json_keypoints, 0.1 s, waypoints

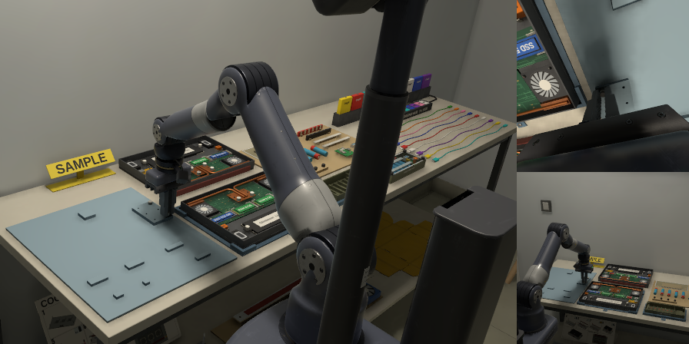R 624 -69 31, 0 0 -100, -1 100 0, 10. Base. Camera -409 768 809, 59 -67 -44, -71 -70 10
{"arm": {"points": [624.0, -69.0, 150.5, 624.1, -84.5, 30.6, 623.6, -54.3, 30.5]}, "base": [0.0, 0.0, 0.000]}

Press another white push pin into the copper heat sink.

{"arm": {"points": [623.2, -70.6, 174.8, 623.3, -83.7, 54.8, 623.1, -57.1, 54.8]}, "base": [0.2, -0.4, 0.001]}
